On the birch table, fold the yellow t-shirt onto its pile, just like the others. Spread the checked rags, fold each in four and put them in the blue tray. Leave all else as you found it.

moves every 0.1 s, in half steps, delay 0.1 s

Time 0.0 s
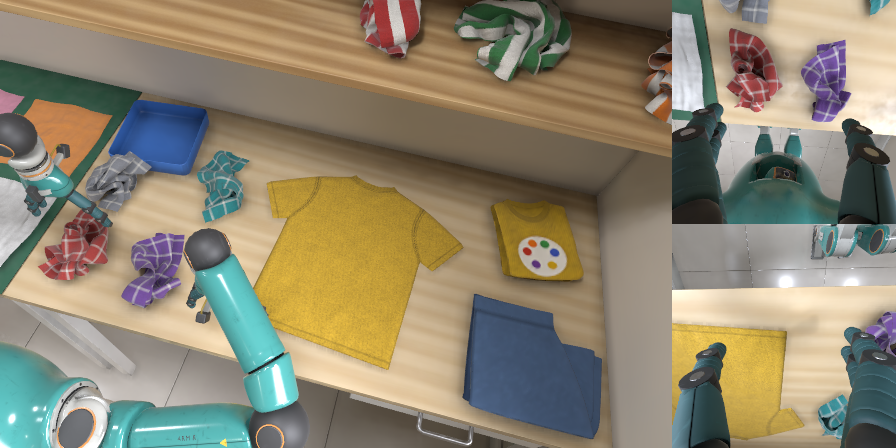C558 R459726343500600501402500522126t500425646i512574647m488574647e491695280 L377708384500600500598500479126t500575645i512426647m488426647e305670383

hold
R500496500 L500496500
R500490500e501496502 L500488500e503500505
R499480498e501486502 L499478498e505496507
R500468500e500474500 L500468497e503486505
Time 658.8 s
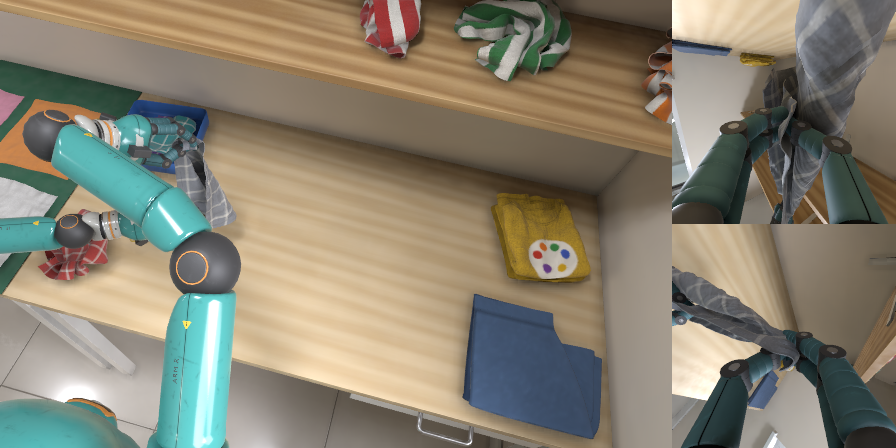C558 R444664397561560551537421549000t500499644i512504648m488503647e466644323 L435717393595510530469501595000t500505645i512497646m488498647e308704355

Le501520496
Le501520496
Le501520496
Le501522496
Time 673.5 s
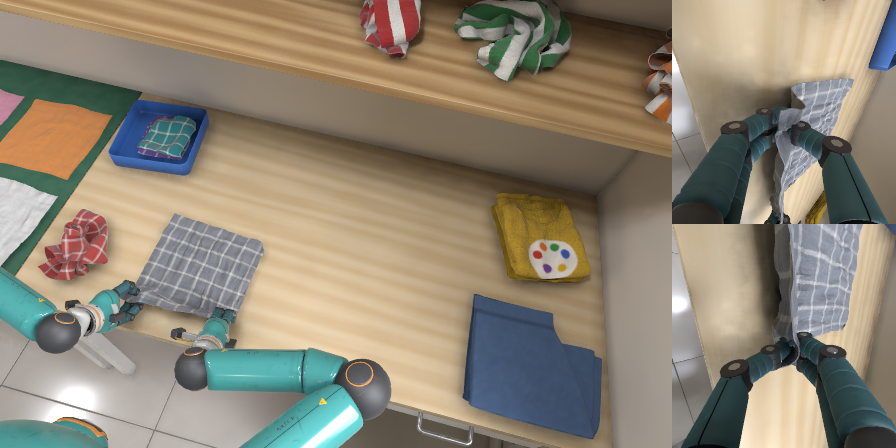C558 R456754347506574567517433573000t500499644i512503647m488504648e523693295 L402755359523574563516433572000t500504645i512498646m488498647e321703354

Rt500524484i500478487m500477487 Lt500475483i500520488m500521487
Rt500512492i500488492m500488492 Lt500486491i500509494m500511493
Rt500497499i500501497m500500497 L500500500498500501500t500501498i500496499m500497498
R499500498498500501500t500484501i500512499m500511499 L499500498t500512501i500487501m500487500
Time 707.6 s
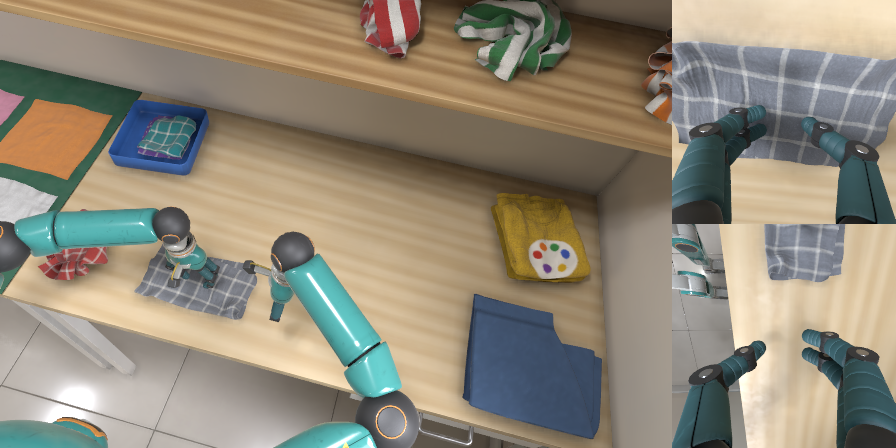C558 R487729350488599508522495597040t500471646i512528647m488528647e531683281 L433758373501600500402501522039t500528645i512472647m488473647e359695356

L500508500
L500508500
L500506500
L500506500
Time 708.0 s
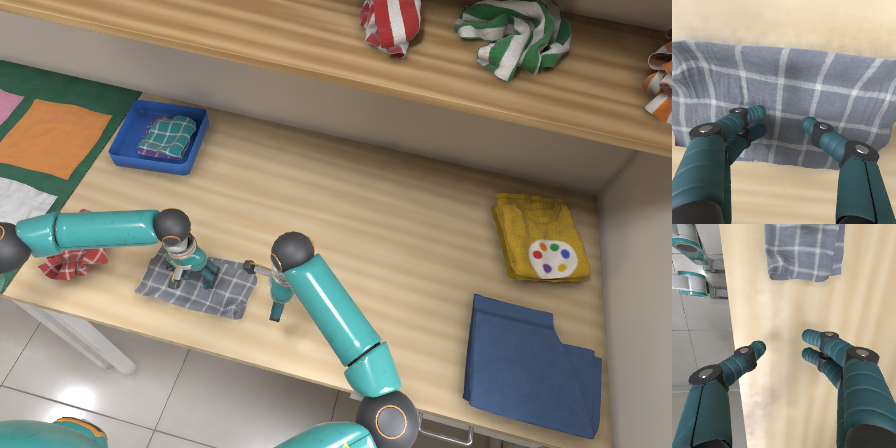C558 R487729349488599508522495597040t500471646i512528647m488528647e531683281 L433760373501600500402501522039t500528645i512472647m488473647e359695356

L500508500t500501500m500499500
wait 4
R501500502 Lm500498500
Lt500501501
hold
hold
L500506500t500498500i500502500m500501500
Lt500494498i500505499m500505499
Lt500491498i500508499m500508499
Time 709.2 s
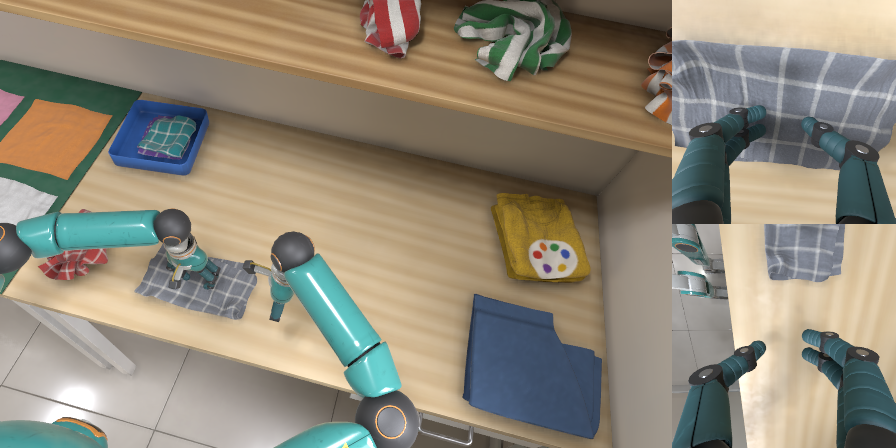C558 R487729350488599508522495597040t500471646i512528647m488528647e531683281 L433760373501600500402501522038t500528645i512473646m488472646e360695356

L498506501
Lt500492498i500507499m500507499
Lt500495499
L498506501t500498500i500503500m500502500
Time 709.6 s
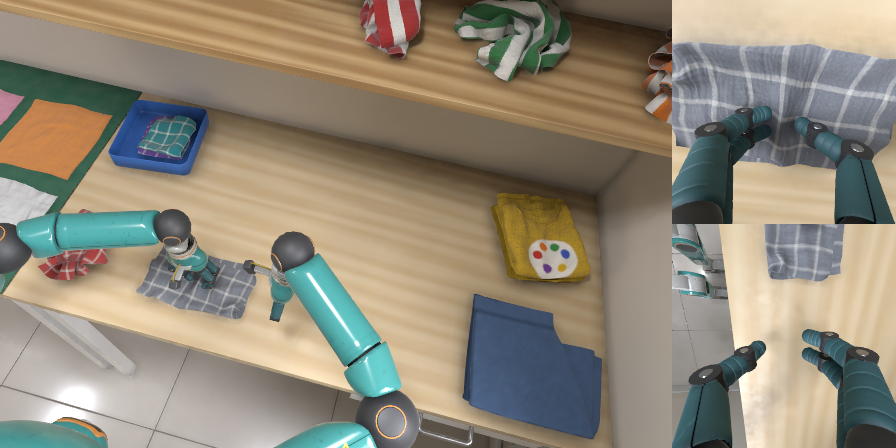C558 R487729350488599508522495597040t500471646i512528647m488528647e531683281 L433760373502600500402502522021t500518643i512480645m488480645e359696356

L498506501t500501502i500501501
Lt500502502i500500501m500499501
L498508501t500502501
Lt500503501i500499501
L498508501t500504501i500497501m500498501
Lt500506501i500496501m500496501
Lt500506501i500495501
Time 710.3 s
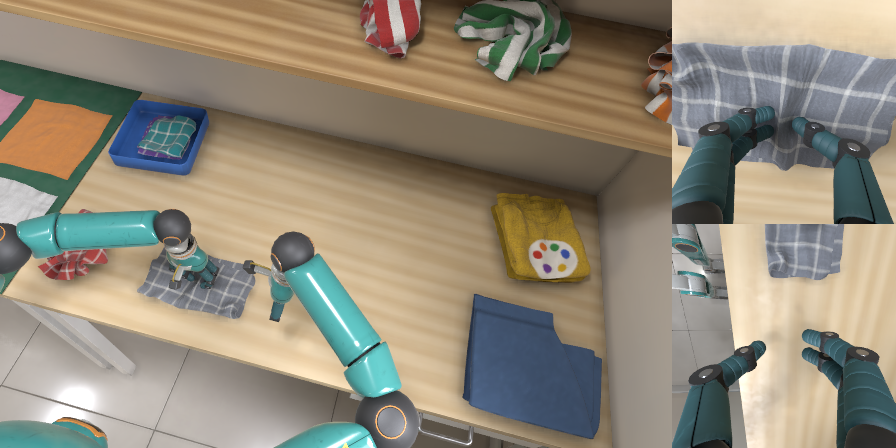C558 R487729350488599508522495597040t500471646i512528647m488528647e531683281 L433760373502600500402502522020t500519644i512482645m488481645e359696356

L498506501t500507501i500495501m500495501
Lt500506502i500494502m500495502
Lt500500501i500500501m500500501
Lt500495500i500504500m500504500
Lt500490497i500507498m500507498
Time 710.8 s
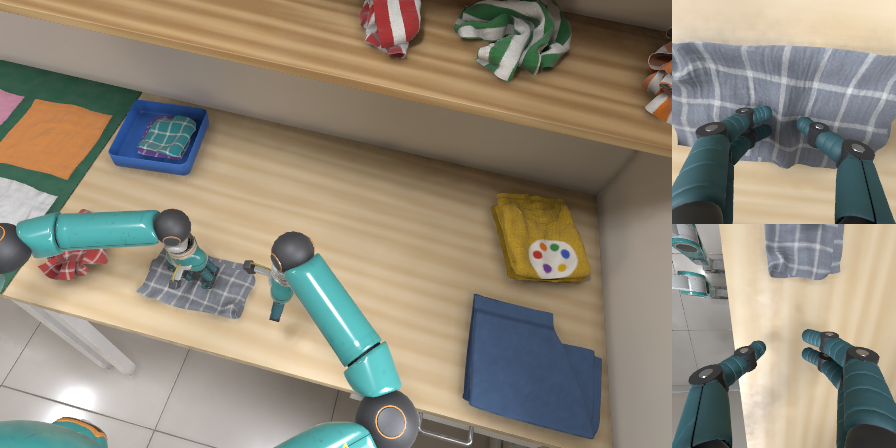C558 R487729350488599508522495597040t500471646i512528647m488528647e531683281 L433760373502600500402502522026t500522645i512479646m488479646e359696356

hold
Lt500494499i500505499m500505499
Lt500499500i500502500m500502500
Lt500502501i500500501m500500501
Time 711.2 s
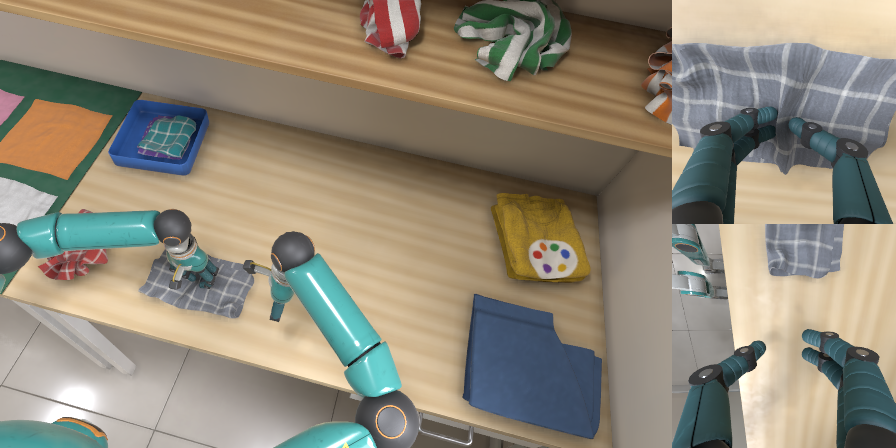C558 R487729350488599508522495597040t500471646i512528647m488528647e531683281 L433760373502600500402502522011t500514643i512486645m488486645e359696356

L498506501t500503501
Li500499501m500498501
L498508501t500503502i500498502
Li500498501m500498501
Lt500503502i500497502m500497502
Lt500502501i500498501m500498501
L498508501t500498500i500502500m500502500
Lt500494498i500505499m500504499
L498506501i500504499
Lt500492497i500507498m500506498
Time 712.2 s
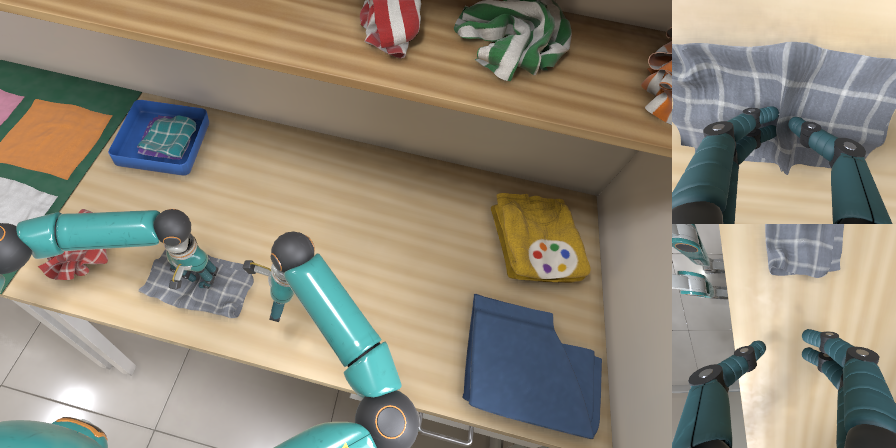C558 R487729350488599508522495597040t500471646i512528647m488528647e531683281 L433760373502600500402502522008t500512643i512488645m488487645e360696356

Lt500494498i500505499m500505499
L498506501t500489495i500509497m500508497
L498508501i500509497m500508497
Lt500491497m500507498
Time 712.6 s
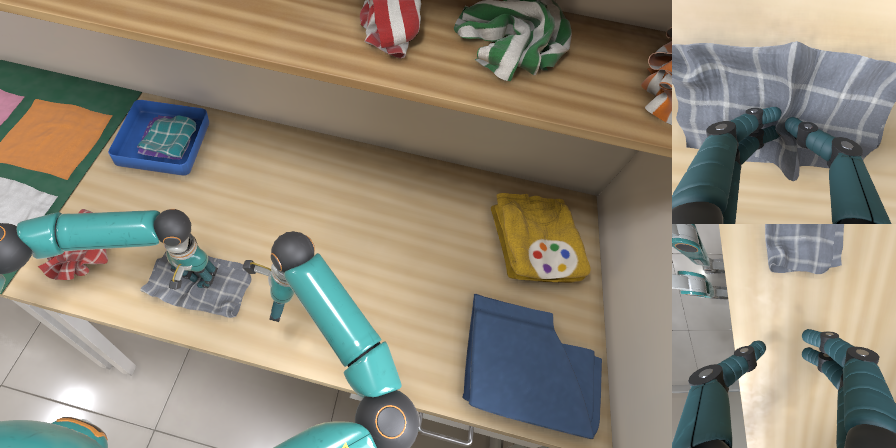C558 R487729350488599508522495597040t500471646i512528647m488528647e531683281 L433760373502600500402502522001t500509642i512490644m488490644e360696356

Lt500493497i500506498
Lt500488495i500510497m500509497
hold
Lt500482490i500515494m500514494
Lt500481490m500515494
Lt500479487i500518491m500517492
Lt500478487m500518492
L496506501i500519491
Lt500478487
L498508501
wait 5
L498500501
L498492501
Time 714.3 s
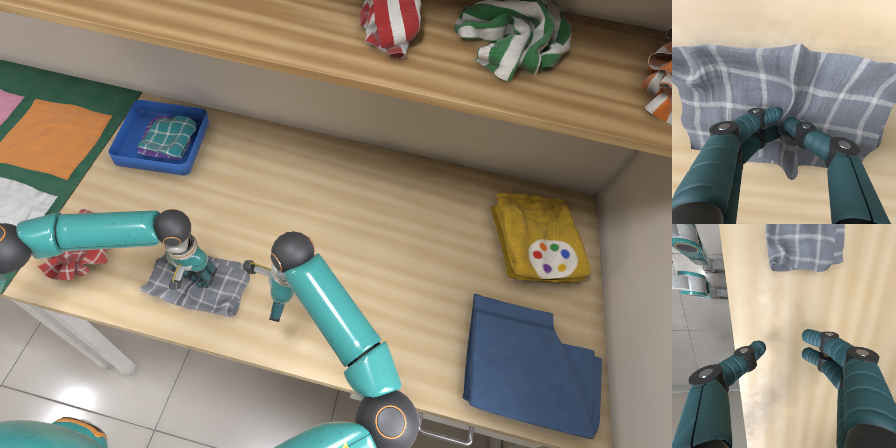C558 R487729350488599508522495597040t500471646i512528647m488528647e531683281 L433760373502600500402502522000t500508643i512491644m488491644e359696356

L498484501m500518491
L500478500501498502500
L500476500
L500476500
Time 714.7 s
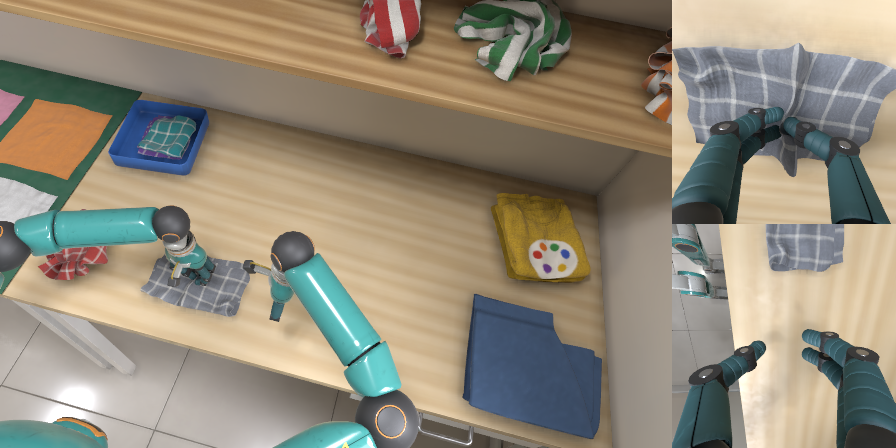C558 R487729350488599508522495597040t500471646i512528647m488528647e531683281 L433756373501600500402501521000t500508643i512492644m488491645e359694356

L500474500
L500470500
L500466500499500503500
L502466499
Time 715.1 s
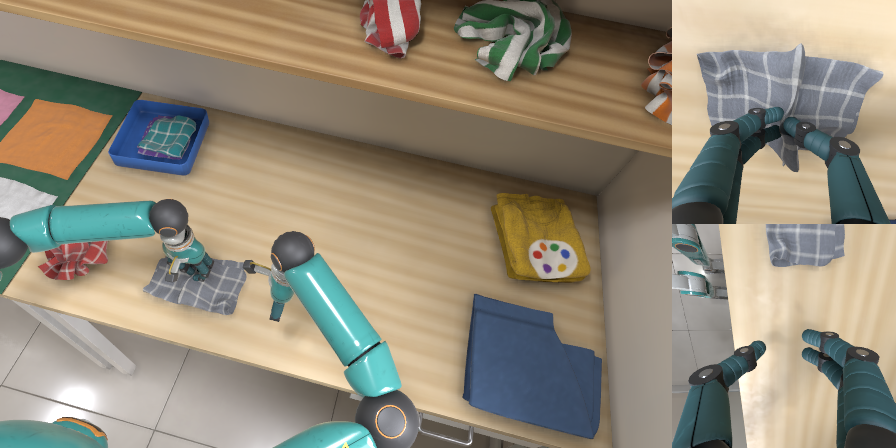C558 R487729350488599508522495597040t500471646i512528647m488528647e531683281 L433749373500600500402500521000t500508643i512492644m488491645e360690356

L502466499
L500462500
L498458501500502500500
L500454500
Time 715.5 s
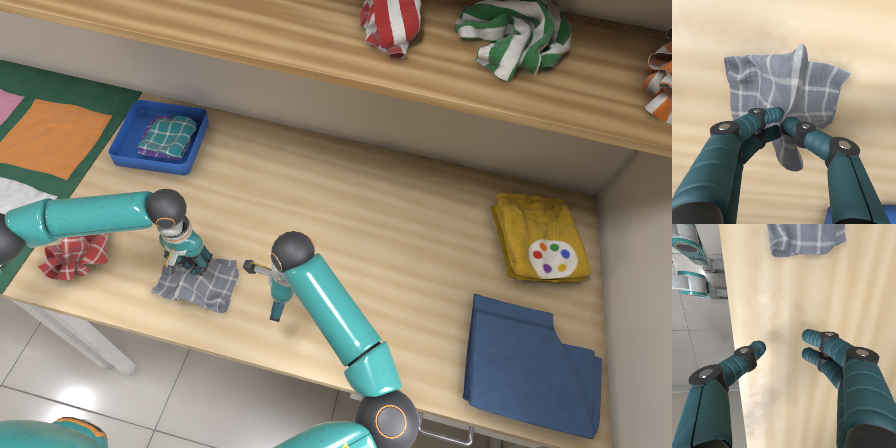C558 R487729350488599508522495597040t500471646i512528647m488528647e531683281 L433741373500600500402500522000t500508643i512492644m488491645e360686356

L501450502500502500500
L499448504500502500500e501466497
L497446505500504500500
L497446503500504500500
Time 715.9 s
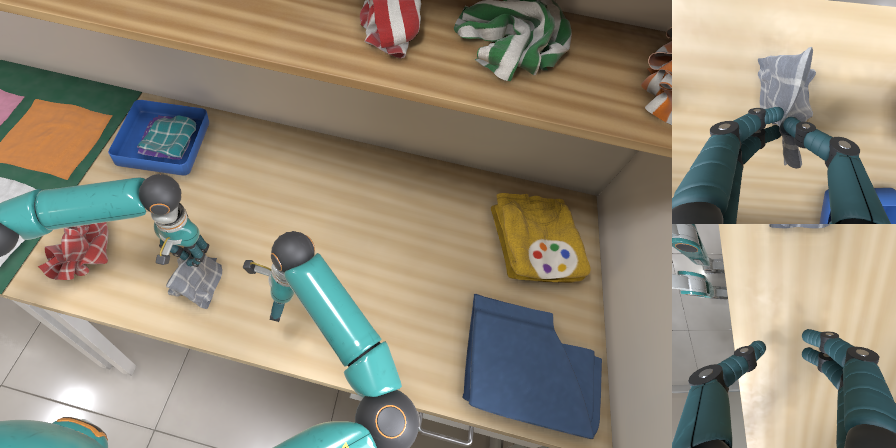C558 R487729350488599508522495597040t500471646i512528647m488528647e531683281 L433730374500600500403500523000t500508643i512492644m488491645e361680356

L499450503500506500500
L497456505500506500500
L497466505500508500500
L496474506501508502500
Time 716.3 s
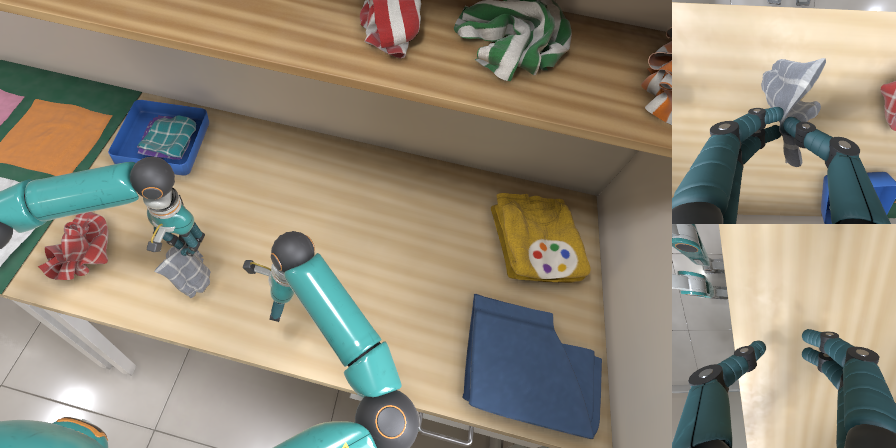C558 R487729350488599508522495597040t500471646i512528647m488528647e531683281 L432720375500600500404500528000t500508643i512492644m488491645e361675355

L492480507501512502500
L487482506501516504500
L482484508503518503500
L478484511504522505500
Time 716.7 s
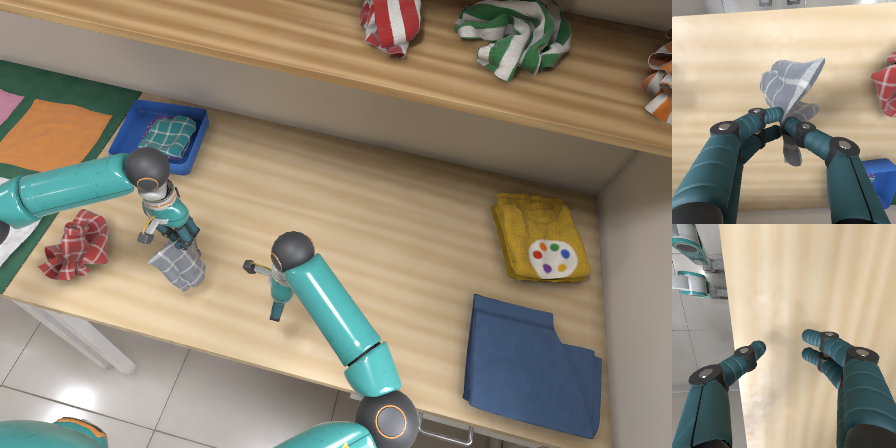C558 R487729350488599508522495597040t500471646i512528647m488528647e531683281 L429716376498600501408498538000t500508643i512492644m488491645e360673355

L473486513504526507500
L471488514504528507500
L468490512505530509500
L468488512507532508500e475486500
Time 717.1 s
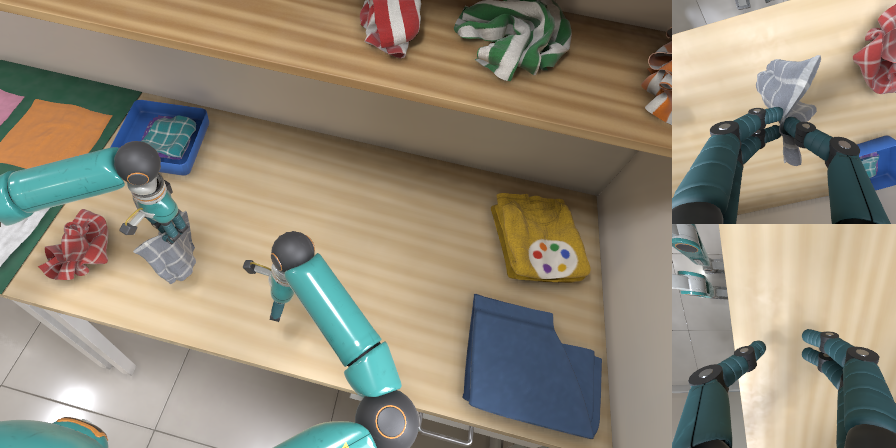C558 R487729350488599508522495597040t500471646i512528647m488528647e531683281 L424714379494600505416492554000t500508643i512492644m488491645e358672355

L466490513507532508500e472474498
L466490513505532509500e472472497
Re500494500 L466490513505532509500e470478497
L466492513506530506500
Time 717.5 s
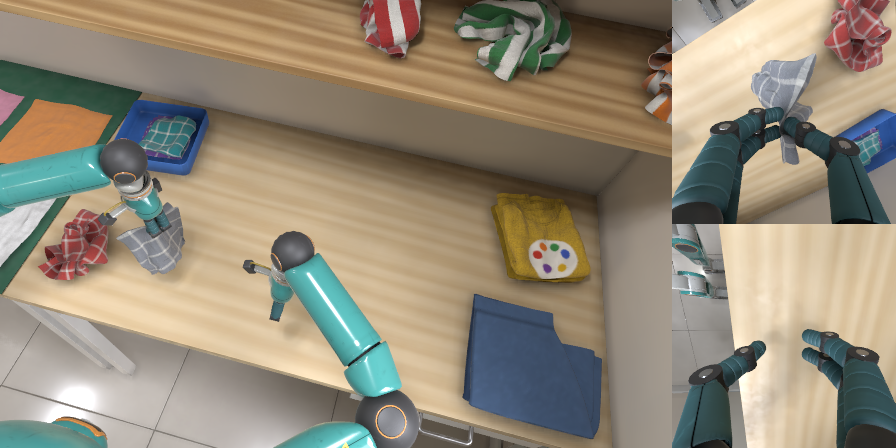C558 R487729350488599508522495597040t500471646i512528647m488528647e531682281 L416711382489599512435484574000t500508643i512492644m488491645e351666354

L466494513506528506500
L470486512506526504500
L470490512506524504500
L470492512506524504500
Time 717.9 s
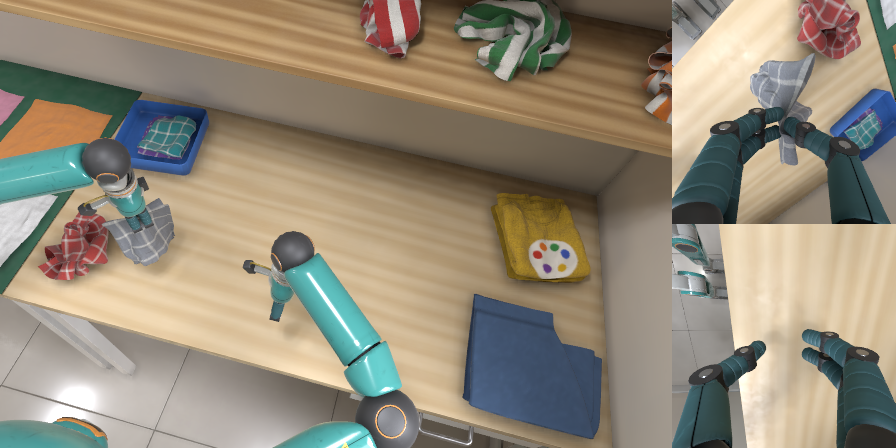C558 R487729350488599508522495597040t500471646i512528647m488528647e531682281 L409709385488598519451478584000t500508643i512492644m488491644e344665355

L470492512508522504500
L472492511508522504500
L472492511508522504500
L471494509507522502500
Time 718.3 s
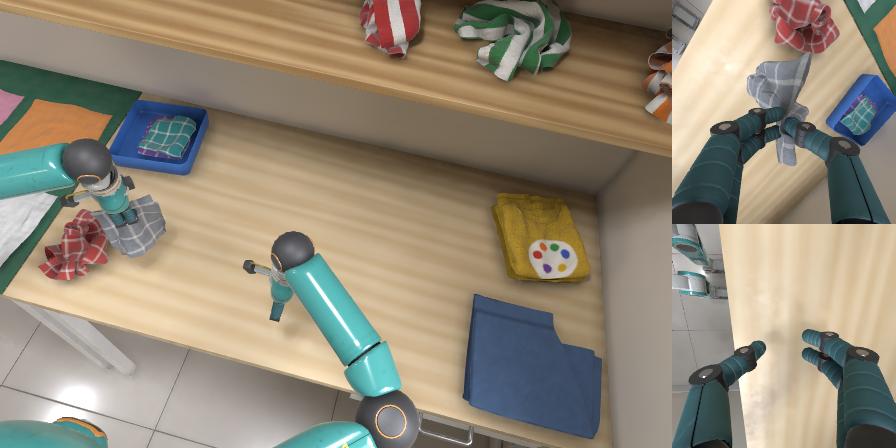C558 R487729350488599508522495597040t500471646i512528647m488528647e531682281 L403708387489596525465473590000t500508643i512492644m488491644e339665354

L471494509509522501500
L472494511509522501500
L471494509509522501500
L473494509509522501500
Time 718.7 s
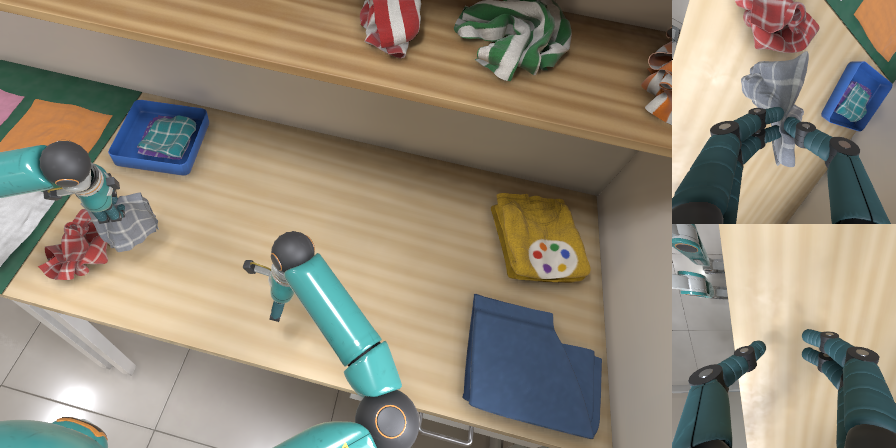C558 R487729350488599508522495597040t500471646i512528647m488528647e531682281 L396706390494594533482466592000t500508643i512492644m488491644e328665353

L473494509509520501500e465494490
L476494510507520502500e463496489
L476494510508520499500e463500489
L475496508508518499500e460502488
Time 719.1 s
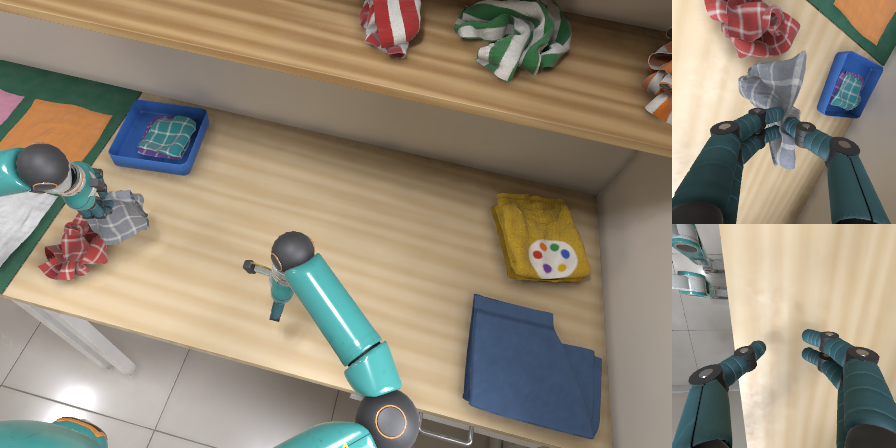C558 R487729350488599508522495597040t500471646i512528647m488528647e531682281 L391705392499592540497460592000t500508643i512492644m488491644e320664351

L475496508506516500500
L479496507506516500500
L481498506508516499500
L481498506508516499500
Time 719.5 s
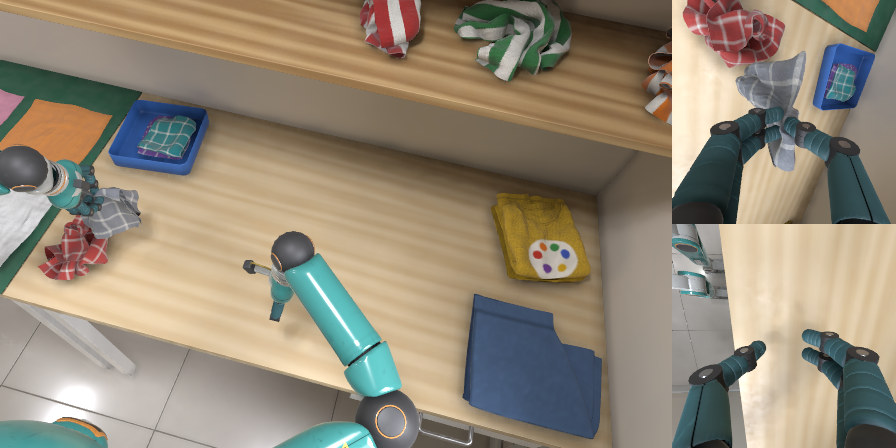C558 R487729350488599508522495597040t500471646i512528647m488528647e531682281 L386704394504589545508455589000t500508643i512492644m488491644e313665348

L481496506506514500500e474512492
L483498506504512501500
L485498505504512501500
L487498504506510500500
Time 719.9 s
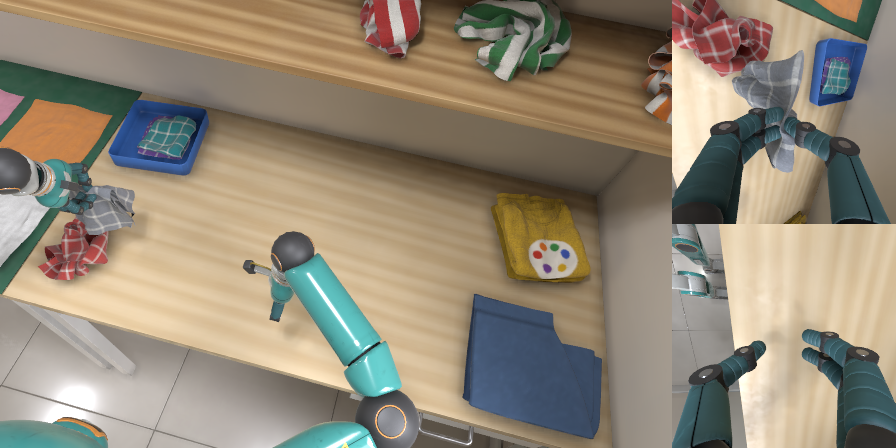C558 R487729350488599508522495597040t500471646i512528647m488528647e531682281 L383703395509587548517452586000t500508643i512492645m488491644e307667346

L492500502
L498500501500502500500
hold
hold
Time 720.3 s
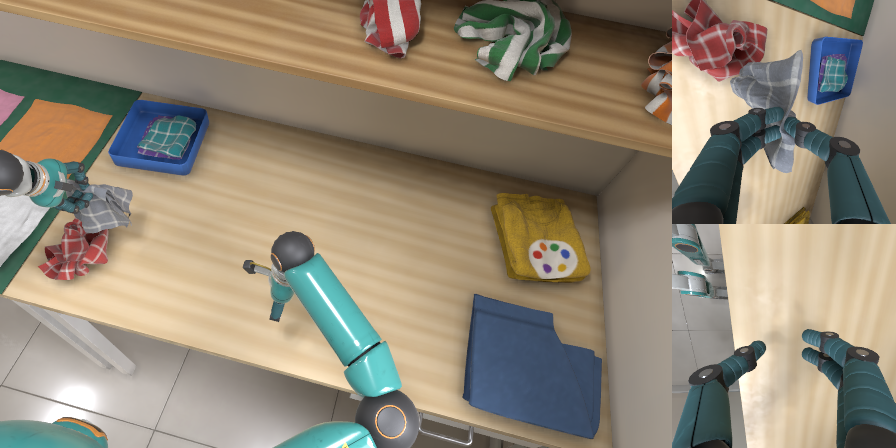C558 R487729350488599508522495597040t500471646i512528647m488528647e531682281 L382703395510587549519450585000t500508643i512492645m488491644e306667345

hold
hold
hold
hold
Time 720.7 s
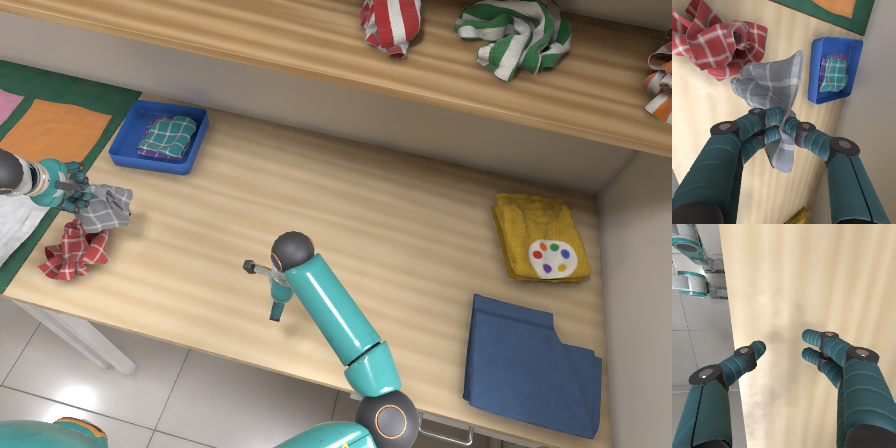C558 R487729350488599508522495597040t500471646i512528647m488528647e531682281 L382703395510587549519450585000t500508643i512492645m488491644e306667345

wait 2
B502500500
B510500500
B523501501
B537502501
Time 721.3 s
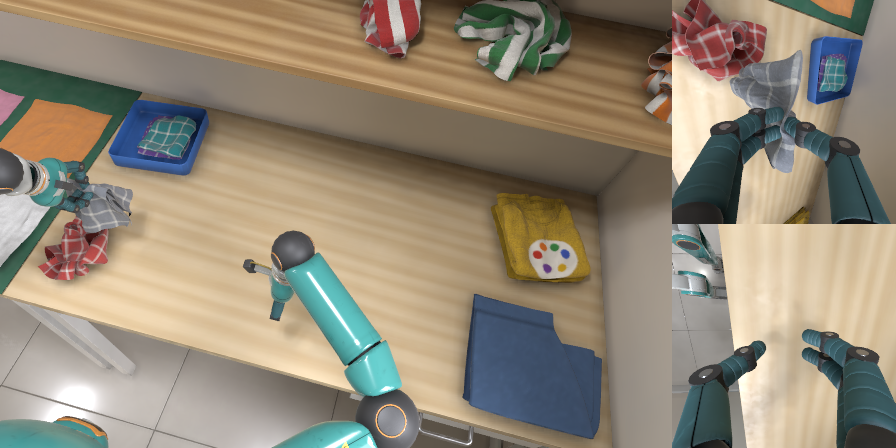C558 R488728351488599509522494597040t500471646i512528647m488528647e532682285 L382703397510587549519450585000t500508643i512492645m488491644e307667349

B549503501
B557503501
B560503501
B559502501
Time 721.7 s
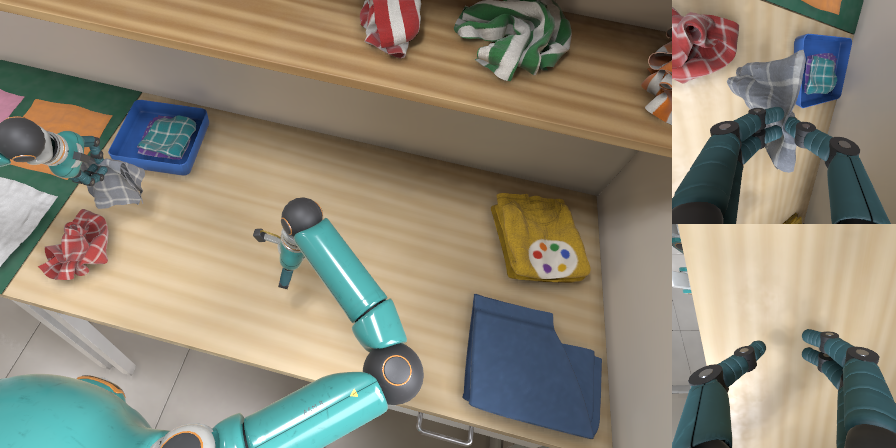C558 R492729374488599508521495598040t500471646i512528647m488528647e536682309 L386703419510587549519450585000t500508643i512492645m488491644e311667372

B553502501
B545502501
B533502501
B519501500
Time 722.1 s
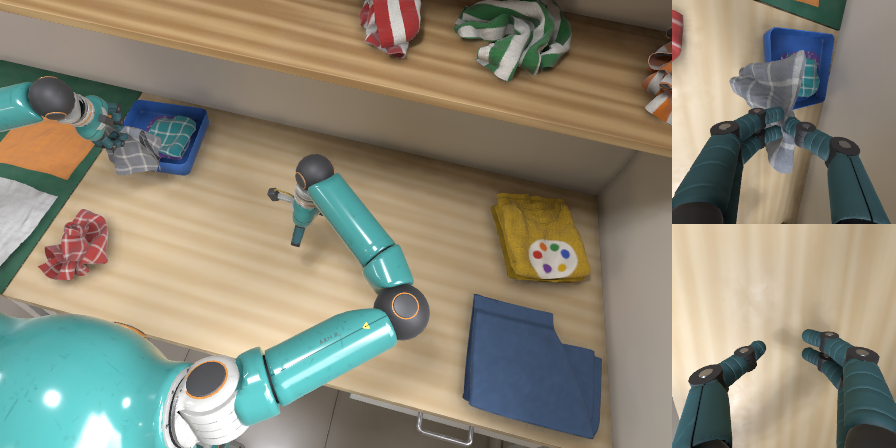C558 R496729396488599508521495598040t500471646i512528647m488528647e540682329 L391704441510587548518451585000t500508643i512492645m488491644e315667391

hold
L500496494502500499500
L498496494
hold
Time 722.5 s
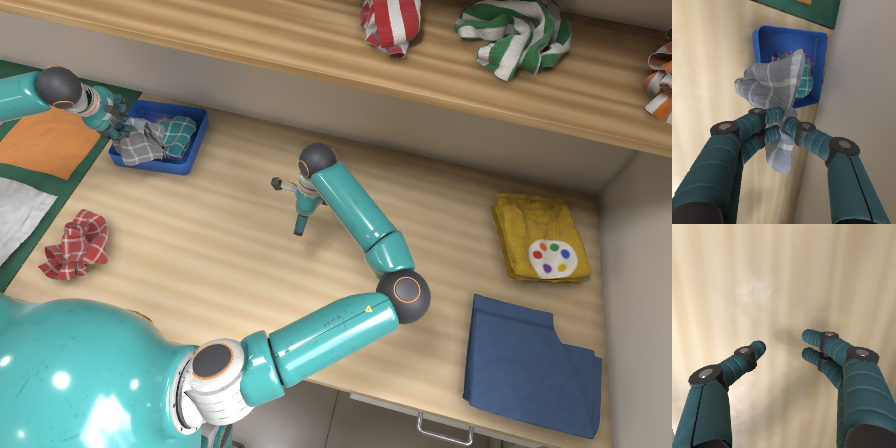C558 R497729399488599508521495598040t500471646i512528647m488528647e540682330 L391703444510587549518450585000t500508643i512492645m488491644e315667393

hold
hold
hold
hold
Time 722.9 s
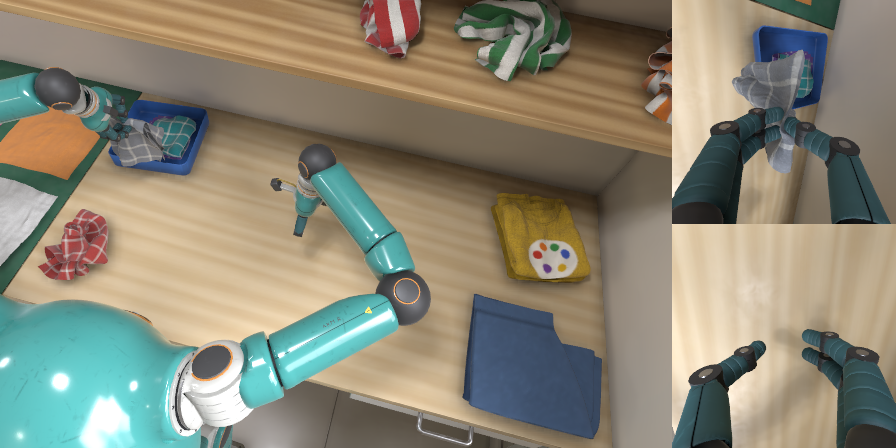C558 R496729399488599508521495598040t500471646i512528647m488528647e540682330 L391703444510587549518450585000t500508643i512492645m488491644e315667393

hold
hold
hold
hold
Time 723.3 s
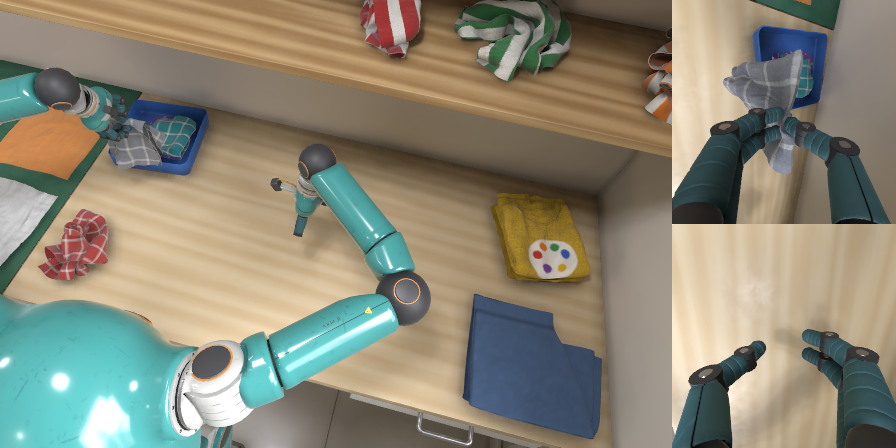C558 R496729399488599508521495598040t500471646i512528647m488528647e540682330 L391703444510587549518450585000t500508643i512492645m488491644e315667393

hold
hold
hold
hold
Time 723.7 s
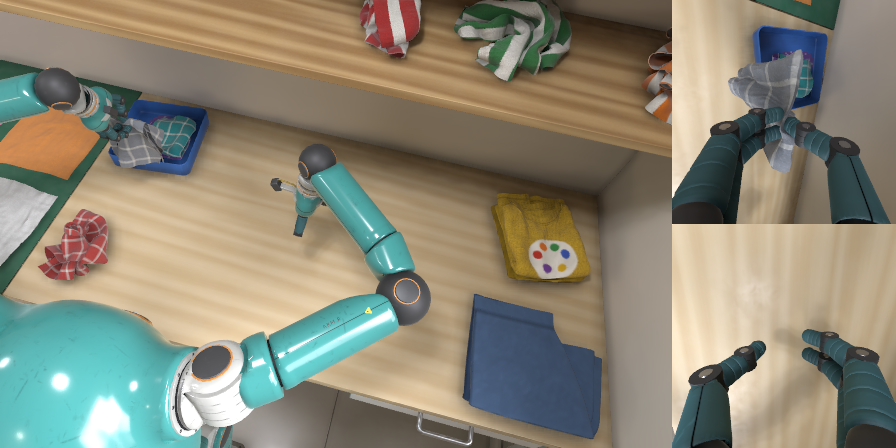C558 R496729399488599508521495598040t500471646i512528647m488528647e541682330 L391703444510587549518450585000t500508643i512492645m488491644e315667393

hold
hold
hold
hold
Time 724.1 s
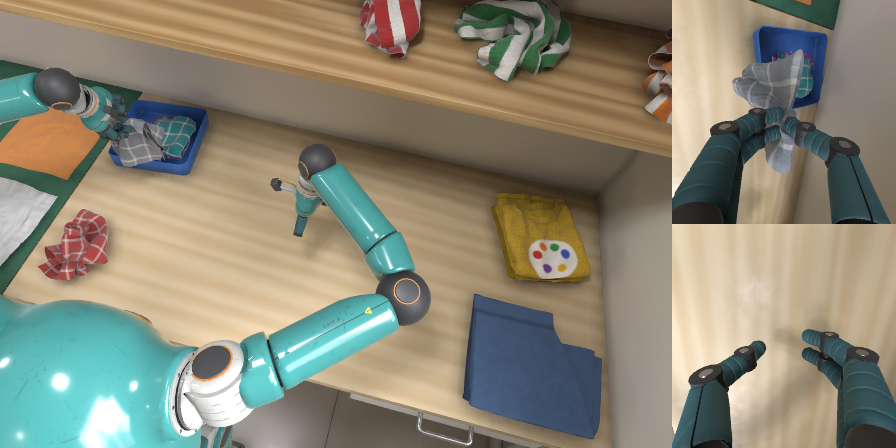C558 R496729399488599508521495598040t500471646i512528647m488528647e541682330 L391703444510587549518450585000t500508643i512492645m488491644e315667393

hold
hold
hold
hold
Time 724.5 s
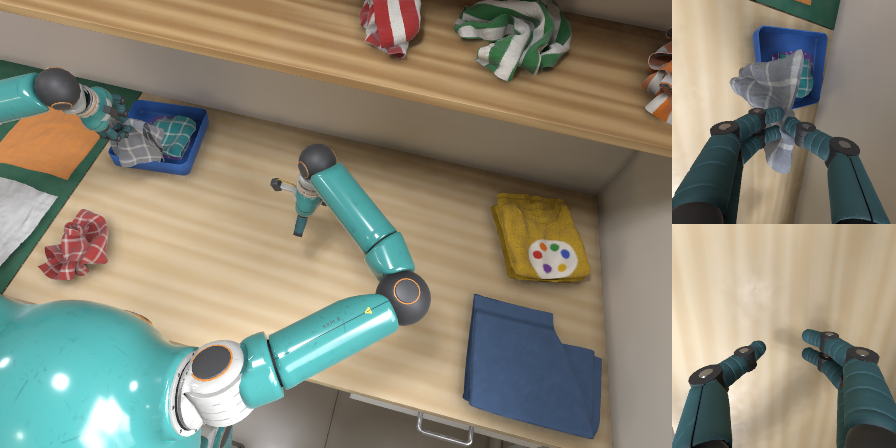C558 R496729399488599508521495598040t500471646i512528647m488528647e541682330 L391703444510587549518450585000t500508643i512492645m488491644e315667393

hold
hold
hold
hold
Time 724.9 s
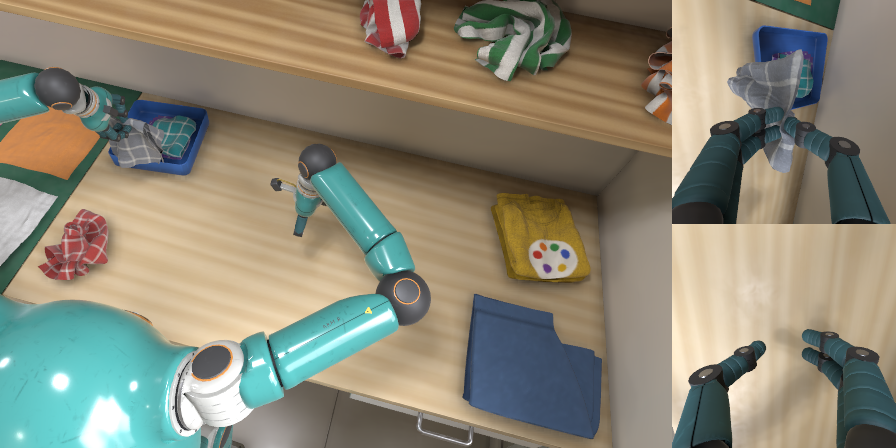C558 R496729399488599508521495598040t500471646i512528647m488528647e541682330 L391703444510587549518450585000t500508643i512492645m488491644e315667393

hold
hold
hold
hold
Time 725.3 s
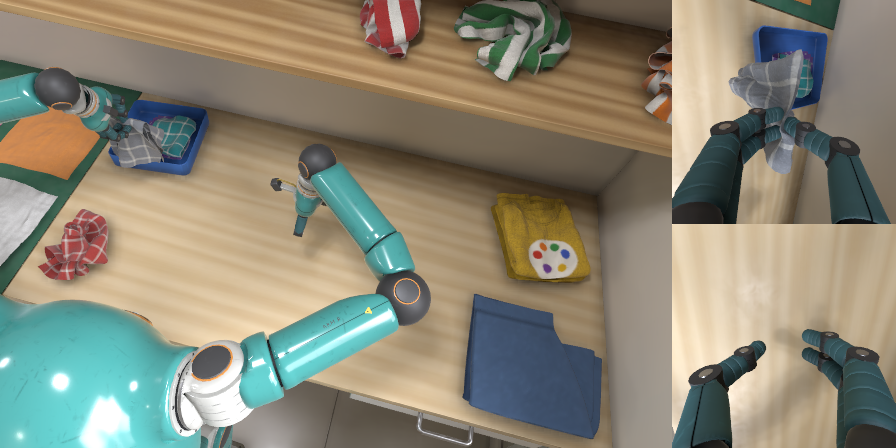C558 R496729399488599508521495598040t500471646i512528647m488528647e541682330 L391703444510587549518450585000t500508643i512492645m488491644e315667393

hold
hold
L498502507502500499500
L497502516506498498500
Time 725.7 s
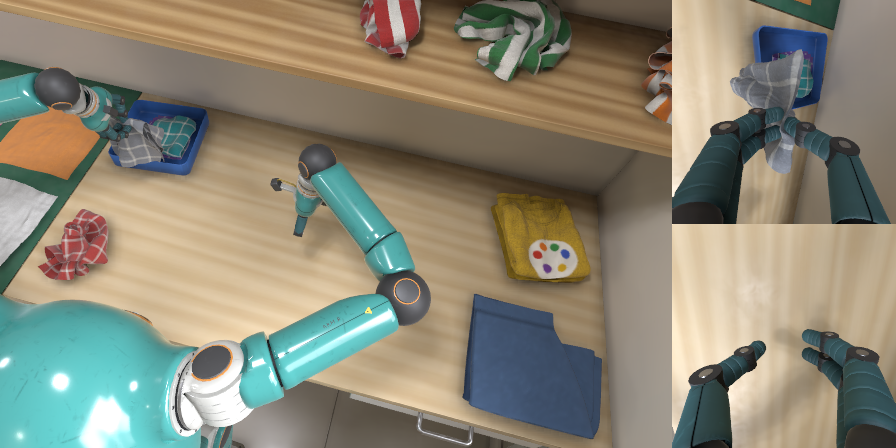C558 R496729399488599508521495598040t500471646i512528647m488528647e541682330 L391703444510587549518450585000t500508643i512492645m488491644e315667393

L494504521508498500500
L493506523508498500500
L493506525510496497500
L496504526510496497500
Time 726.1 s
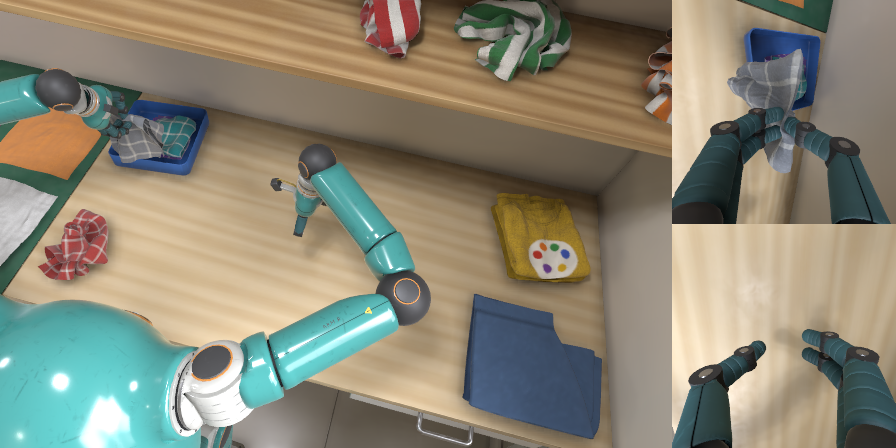C558 R496729399488599508521495598040t500471646i512528647m488528647e541682330 L390704449510584554516445582000t500508643i512492645m488491644e314669393

L496504528510498499500
L495506531512498498500
L496506533512496498500
L496506535510496499500
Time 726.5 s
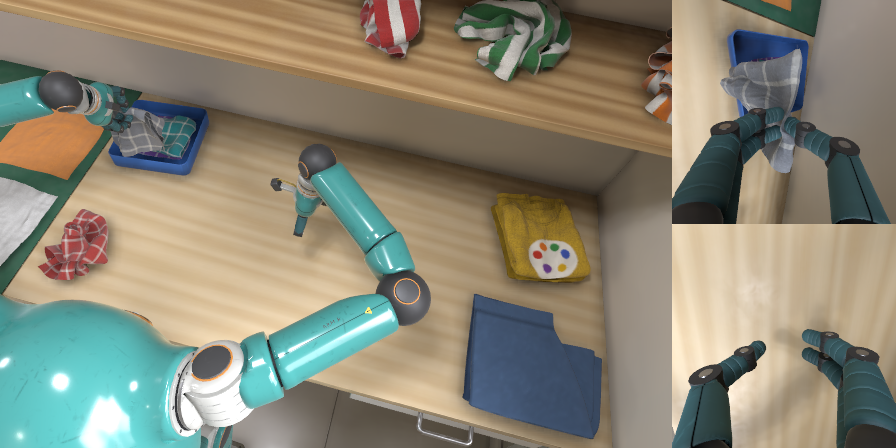C558 R497729399488599508521495598040t500471646i512528647m488528647e541682330 L389705455510579561513438578000t500508643i512492644m488491644e314670393

L499506536510498499500
L502506539510498497500
L502506541510498497500
L505506542510500499500
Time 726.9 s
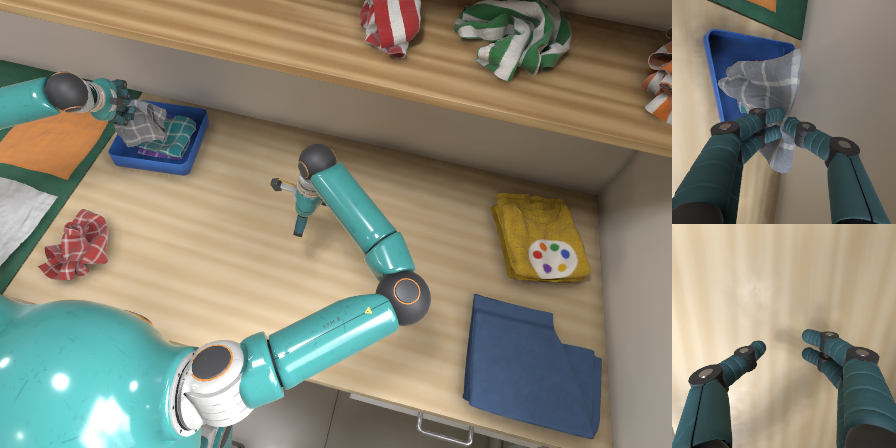C558 R496729399488599508521495598040t500471646i512528647m488528647e540682330 L389706464510574566511433573000t500508643i512492644m488491644e315673395

L505506542512500498500
L506506544512500498500
L506506546510500499500
L509506548508500500500
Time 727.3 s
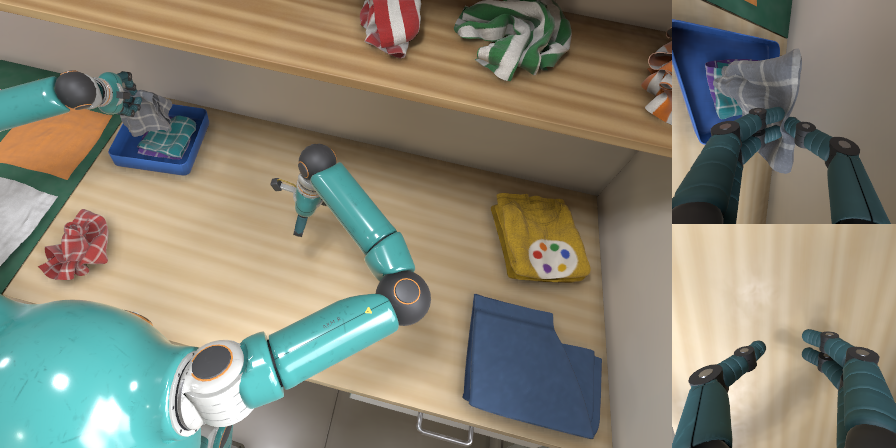C558 R496729399488599508521495598040t500471646i512528647m488528647e541682330 L390708473510569572510427568000t500508643i512493644m488491644e318675397

L509508548506500500500e520506510
L508508546504502499500e522502510
L506508546
L507512548502500499500
